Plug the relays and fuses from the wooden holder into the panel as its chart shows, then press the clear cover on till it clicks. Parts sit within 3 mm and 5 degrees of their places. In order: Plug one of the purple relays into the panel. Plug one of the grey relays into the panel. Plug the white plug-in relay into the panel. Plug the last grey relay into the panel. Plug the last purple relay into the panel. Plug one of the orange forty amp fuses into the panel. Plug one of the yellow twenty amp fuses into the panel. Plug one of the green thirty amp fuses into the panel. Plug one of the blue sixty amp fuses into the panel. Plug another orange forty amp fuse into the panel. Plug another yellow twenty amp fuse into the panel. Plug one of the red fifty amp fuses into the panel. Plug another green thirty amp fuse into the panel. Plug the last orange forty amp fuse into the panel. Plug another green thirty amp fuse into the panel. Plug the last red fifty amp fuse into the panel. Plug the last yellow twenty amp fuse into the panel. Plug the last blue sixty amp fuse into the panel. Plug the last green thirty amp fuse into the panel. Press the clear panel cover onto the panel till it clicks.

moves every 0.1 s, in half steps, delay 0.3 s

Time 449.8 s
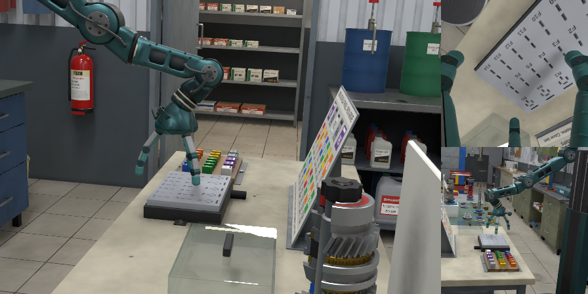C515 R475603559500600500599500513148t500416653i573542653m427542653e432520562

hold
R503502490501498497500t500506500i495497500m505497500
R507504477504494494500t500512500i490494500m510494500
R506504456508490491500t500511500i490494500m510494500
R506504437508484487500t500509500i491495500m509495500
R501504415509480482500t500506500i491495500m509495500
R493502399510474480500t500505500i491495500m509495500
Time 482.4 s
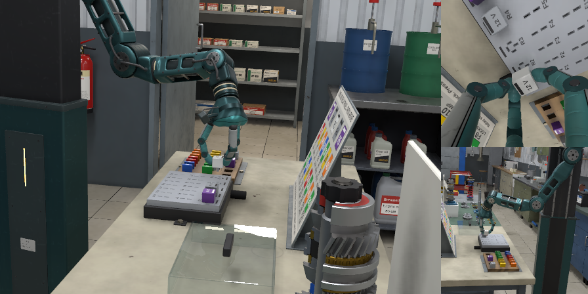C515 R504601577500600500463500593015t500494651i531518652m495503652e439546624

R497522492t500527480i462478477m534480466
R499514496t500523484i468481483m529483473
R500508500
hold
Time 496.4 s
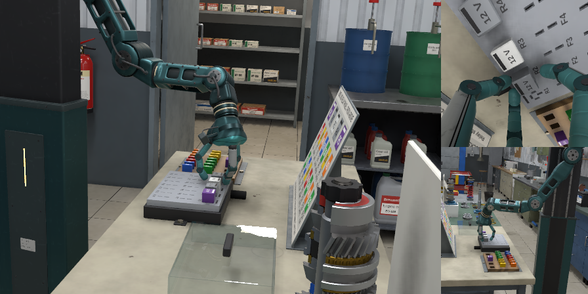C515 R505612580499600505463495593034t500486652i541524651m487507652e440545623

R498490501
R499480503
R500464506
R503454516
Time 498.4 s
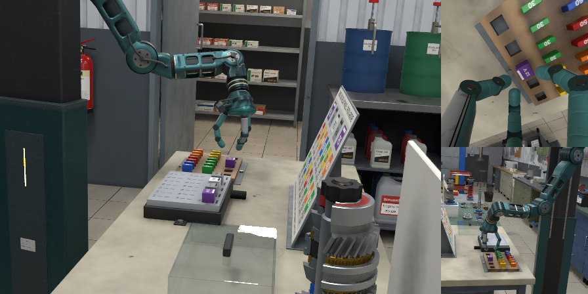C515 R515607642500600500463500593031t500486652i537521652m487507652e443546648

R500524500
R500514500
hold
hold
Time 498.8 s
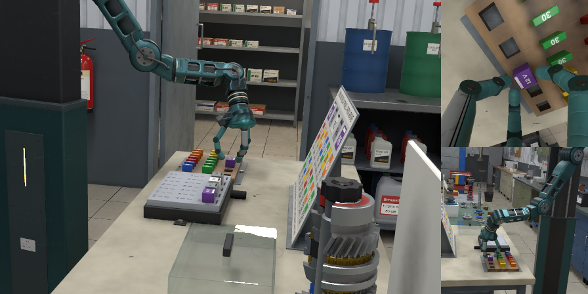C515 R515616643499600500462500593031t500486652i537521652m487507652e445544649

hold
R498502501t500505500i496498500m504498500
hold
Rt500505500i496498500m504498500
R500500500t500505500i496498500m504497500
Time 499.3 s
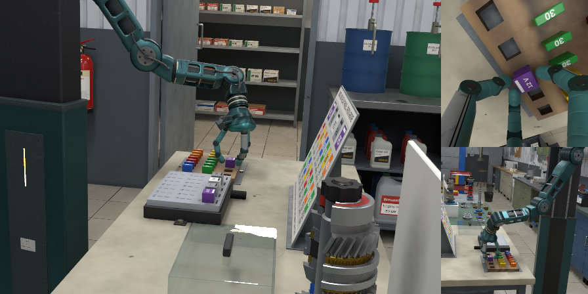C515 R515618643500600500462500593031t500486652i537521652m487507652e446544649

Rt500505500i496498500m504498500
Rt500499500i501500500m505497500
R500494500t500513492i482490494m517490488
R500486500t500526481i465480482m531482471
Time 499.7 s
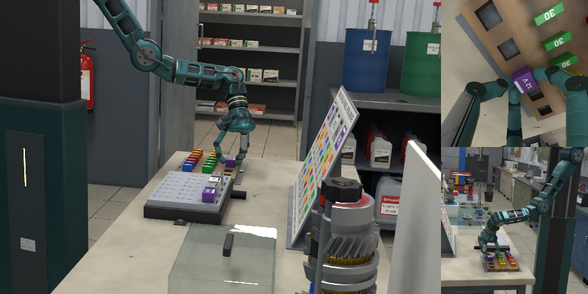C515 R515618643500600500462500593021t500492653i533519652m492505653e446544649

R500474500t500534472i455474470m538478455
R499460498m538478457
R497446491
R494440477t500532474
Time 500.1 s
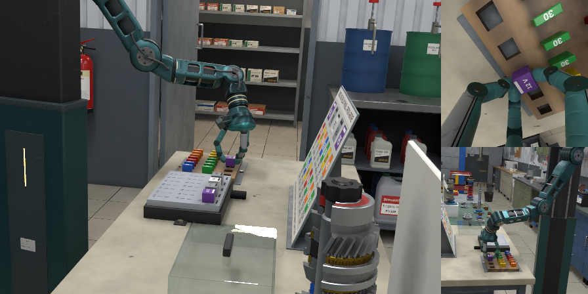C515 R515617643500600500462500593016t500494652i531518652m495503652e445544649

R491448450
R489460424
R483478407
R483492400
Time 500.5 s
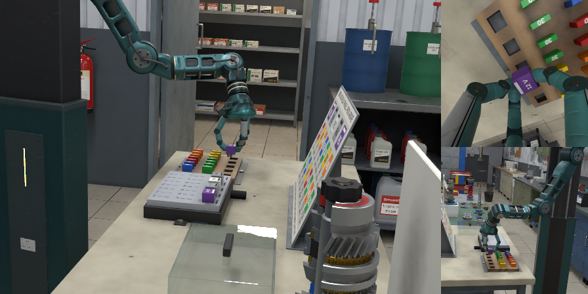C515 R515606641500600500462500593014t500495651i530518651m495503651e443546648

R482498398
R483500400
R483500407
R485500412
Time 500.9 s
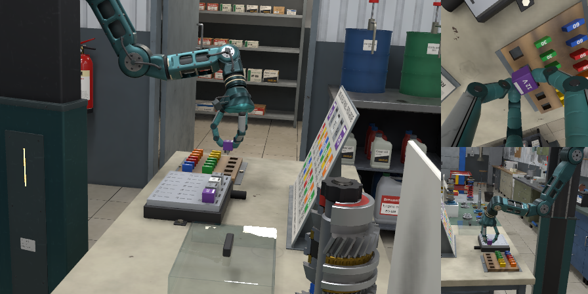C515 R512601622500600500462499593014t500495651i530518651m495503651e440548641

R487506424497502499500
R489514438
R493522460
R495526479
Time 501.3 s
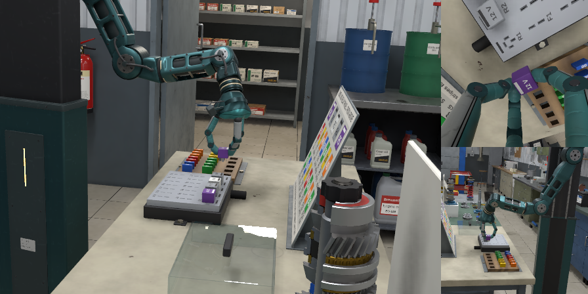C515 R508601602499600501462499593014t500495651i530518651m495503651e438548633

R497524492
R499516498
R500508500
hold
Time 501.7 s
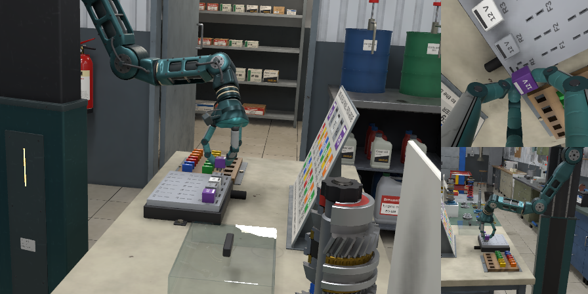C515 R507605592500600500463500593014t500495651i530518651m495503651e438548630

hold
hold
R500502500505498502500
R500506500510498503500
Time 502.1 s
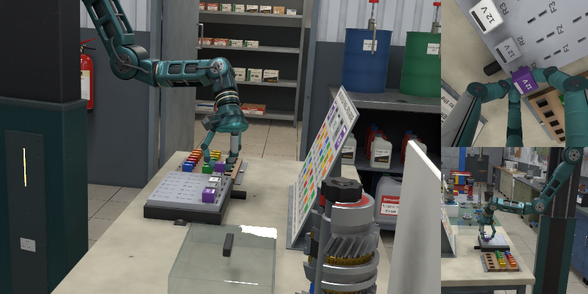C515 R507608592500600500463500593014t500495651i530518651m495503651e437548630

R501508497
R499510498
R500510500
R500510500
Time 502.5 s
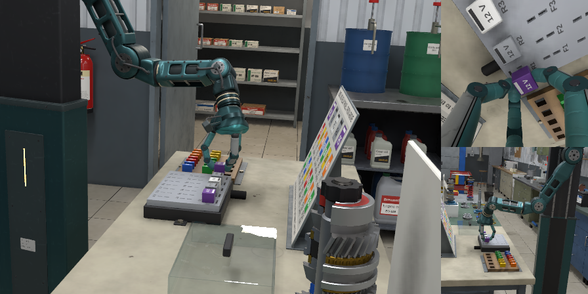C515 R506608592499600504462496592014t500495651i530518651m495503651e438547629

R500512500i457475471
R500514500
R498516501
R499520503i457475472
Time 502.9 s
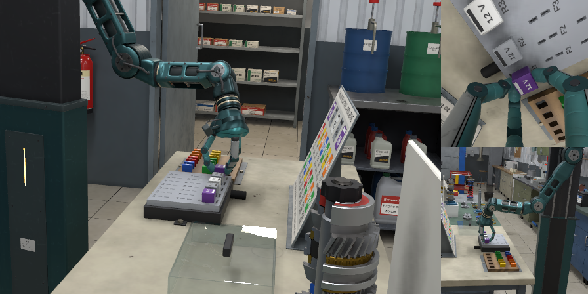C515 R507610592499600504462496592014t500495651i530518651m495503651e439547628

R499522503
R499524503
R498528501
R499530503
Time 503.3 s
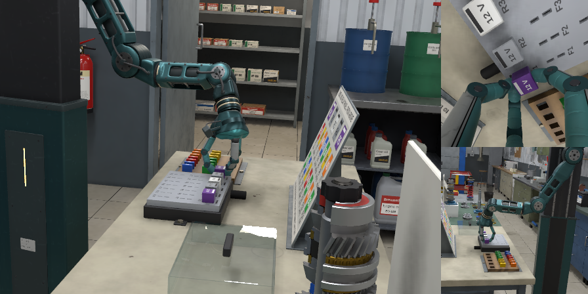C515 R507611592499600503462496592014t500495651i530518651m495503651e439547628

R499528503
R498524501m537478458
R498516501t500532475
R498508501
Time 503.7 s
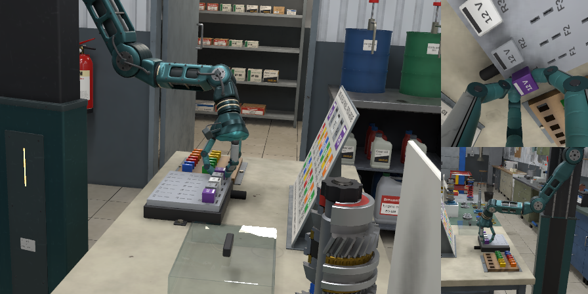C515 R507612592498600503462496593014t500495651i530518651m495503651e440546628

R498504501
R498500501
R498498501
hold
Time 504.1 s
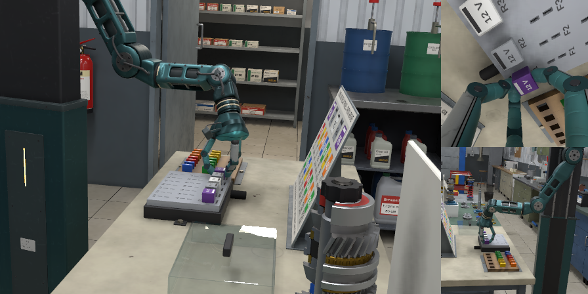C515 R507612592498600504462496593014t500495651i530518651m495503651e439547628

hold
Rt500498499i494497498m507496493
Rt500489502i508505500m491505501
R500500500i511506499
Ri510506499m488507502
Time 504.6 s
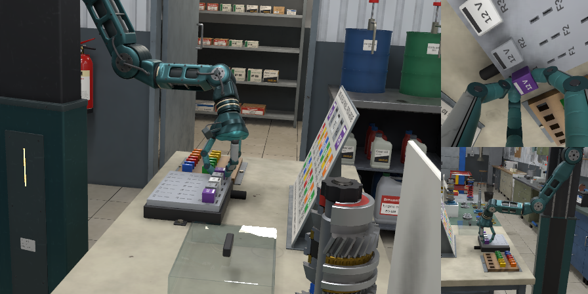C515 R507612592499600504462496592014t500495651i530518651m495503651e439547628

Ri501501500m491505502
Ri495497501m498501501
Ri493496502m502499500
Rm504498500
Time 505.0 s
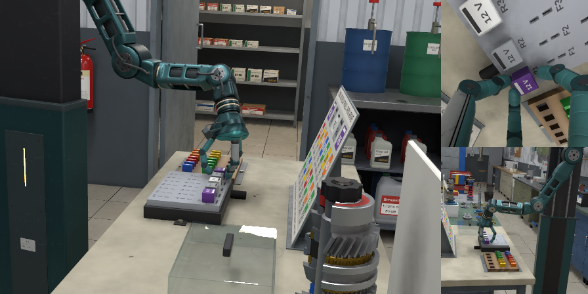C515 R507612592499600504462496592035t500484653i540523651m486508652e439547628

hold
hold
hold
R500492500
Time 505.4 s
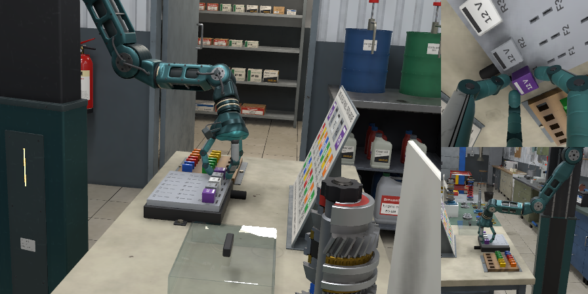C515 R507612592499600504462496592033t500484653i535520652m485509653e439547628

R498480501
R496464508
R496454518
R484460548
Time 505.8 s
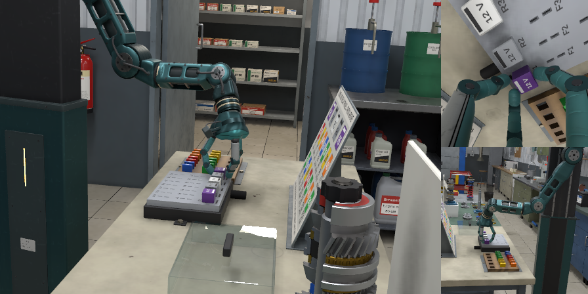C515 R507611592499600504462496592031t500484653i534520653m486508653e439547628

R474476579
R468490599498500501500
R465498607
R465502609498500501500
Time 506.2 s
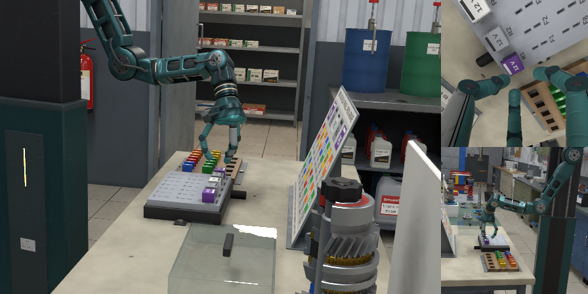C515 R504603599499600504462496592031t500484653i534519653m486508653e436549631

R465502607
R465502607500500500500
R465502607500500500500
R468502604500500500500
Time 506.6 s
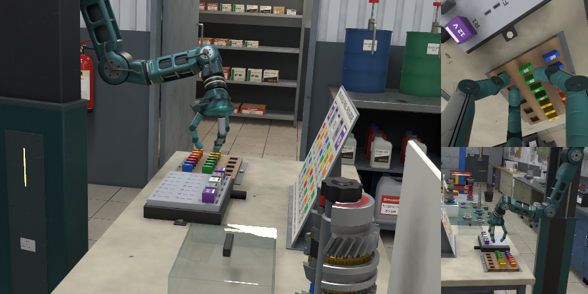C515 R497602622499600501462499593031t500484653i534519653m486508653e427553640

R470508597500500500500
R475524580
R480542560501500502500
R488552534
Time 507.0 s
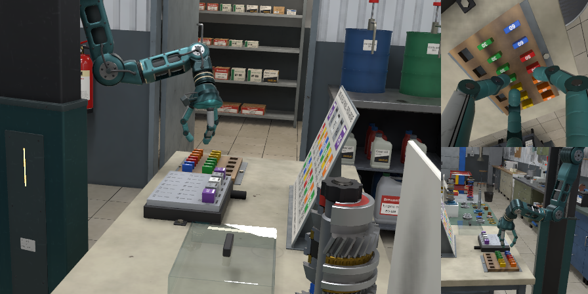C515 R490602644500600500462500593031t500484653i534519653m486508653e420555646

R496554512500500500500
R501548502
R502538499
R502524499
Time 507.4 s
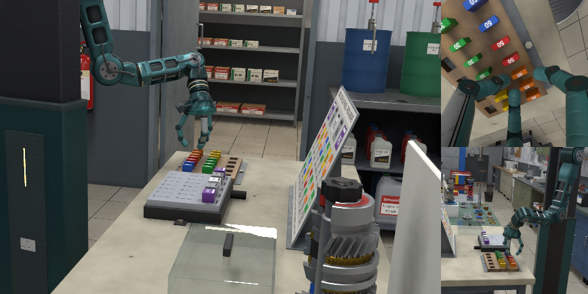C515 R486611655500600500462500593031t500484653i534519653m486508653e418555648

R500514500
hold
R500502500
hold
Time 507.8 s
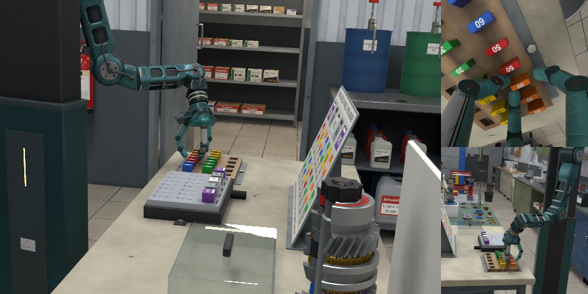C515 R486618655500600500462500593031t500484653i534519653m486508653e418555648

hold
R500498500t500503500i497498500m504498500
Rt500506500i495497500m505497500
R498498501m506497500
Ri495497500m502499499
Rt500500499i495497500
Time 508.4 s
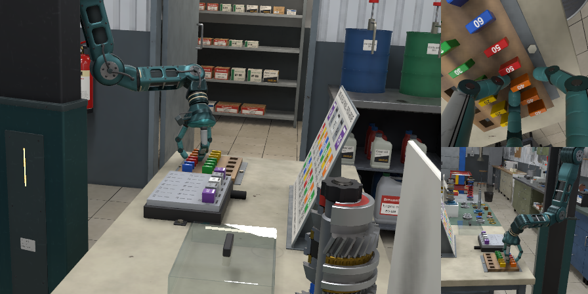C515 R486619655500600500462500593030t500484653i533519653m487508653e418555648

hold
R500494500t500507497i494497498m509495496
R500484500t500516492i484491493m519489488
R500468500t500520490i479488490m523486484
